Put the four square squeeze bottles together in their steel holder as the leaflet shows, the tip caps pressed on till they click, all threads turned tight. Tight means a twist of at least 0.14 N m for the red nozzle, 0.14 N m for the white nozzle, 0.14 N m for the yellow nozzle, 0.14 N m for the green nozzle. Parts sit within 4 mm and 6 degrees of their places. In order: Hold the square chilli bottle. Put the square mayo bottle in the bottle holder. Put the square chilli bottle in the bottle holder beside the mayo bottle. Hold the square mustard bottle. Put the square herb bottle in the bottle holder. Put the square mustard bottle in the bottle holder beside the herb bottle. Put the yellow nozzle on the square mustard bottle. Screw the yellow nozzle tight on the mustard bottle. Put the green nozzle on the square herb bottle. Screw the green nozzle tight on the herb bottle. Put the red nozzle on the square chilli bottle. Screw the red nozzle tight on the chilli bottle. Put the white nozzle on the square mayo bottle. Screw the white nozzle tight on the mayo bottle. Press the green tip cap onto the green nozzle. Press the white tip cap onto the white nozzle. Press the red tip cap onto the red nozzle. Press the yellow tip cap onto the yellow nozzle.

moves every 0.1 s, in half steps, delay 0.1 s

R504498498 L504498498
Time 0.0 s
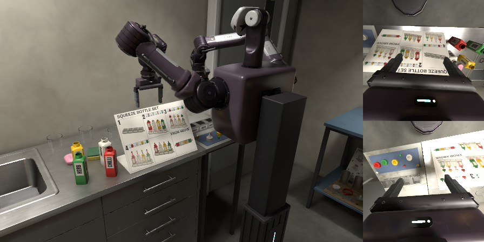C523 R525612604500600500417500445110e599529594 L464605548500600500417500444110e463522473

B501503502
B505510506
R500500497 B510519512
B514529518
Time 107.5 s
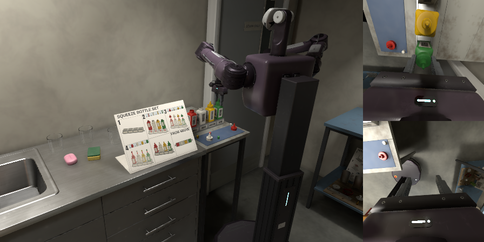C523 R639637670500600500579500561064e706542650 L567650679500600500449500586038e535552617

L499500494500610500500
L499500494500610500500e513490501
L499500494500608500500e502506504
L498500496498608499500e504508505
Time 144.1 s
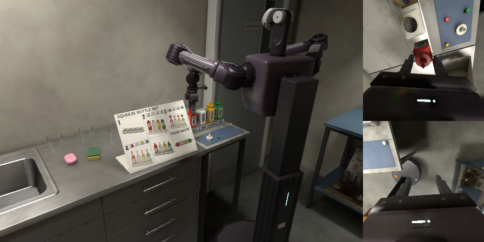C523 R639637670500600500579500561064e706542650 L520650642500600500527500404050e497550578

L509420489500442500500
L516440482500420500500
L523472474500406500500e501486491
L525492471500400500500e502488494
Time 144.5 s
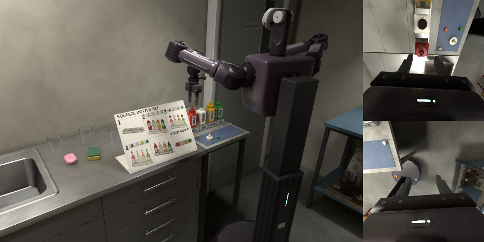C523 R639637670500600500579500561064e706542650 L522635640500600500564500423056e496547573

L527498472500398500500e497502493
L526502469498396499500e499502494
L528506468500398500500e500496496
L534524462500402500500e497508498
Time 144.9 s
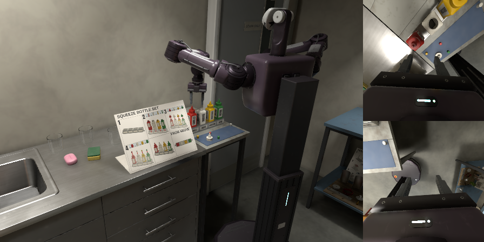C523 R639638670500600500579500561064e705542651 L527635634500600500599500490056e495546571

L541546455500408500500e493524503
L547568449500420500500e493536512
L548580450500432500500
L544580452500442500500
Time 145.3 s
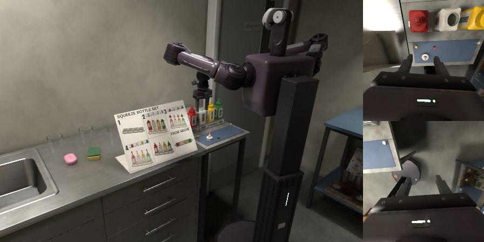C523 R639637670500600500579500561064e705542651 L536645625500600500583500555056e494550570

L539570456500450500500
L531558465500460500500
L524550473501470498500
L515540481501480498500
